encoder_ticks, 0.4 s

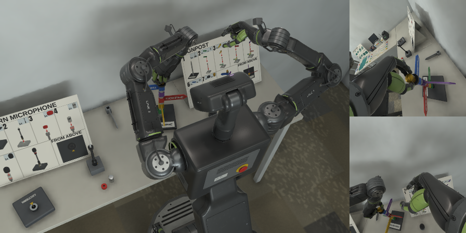R joints 92 79 -41 133 -89 78 -79, 382 -223 498, 33 70 -64, 90 -43 0, 26, tips 15 18 124, 15 76 126, 6 43 74, -10 40 66, -21 39 60. L joints 115 -6 -110 70 114 -115 168, 448 9 301, 0 0 -100, 17 -98 0, 23, tips 15 -26 125, 24 -64 126, 6 -64 126, -10 -41 66, -22 -39 60. Torso joints 460. Base. Camera -491 480 1590, 48 -28 -83, -44 -90 5
3094,2951,1586,3561,1035,2941,1150,26,15,18,124,15,76,126,6,43,74,-10,40,66,-21,39,60,3352,1985,797,2850,3342,737,3955,23,15,-26,125,24,-64,126,6,-64,126,-10,-41,66,-22,-39,60,460,0,0,2048

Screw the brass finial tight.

3093,2952,1586,3562,1036,2940,1150,26,15,18,124,15,76,126,6,43,74,-10,40,66,-21,39,60,3347,2002,825,2899,3281,739,3897,6,16,-38,122,23,-58,124,6,-59,124,-10,-41,63,-21,-39,57,461,0,0,2048
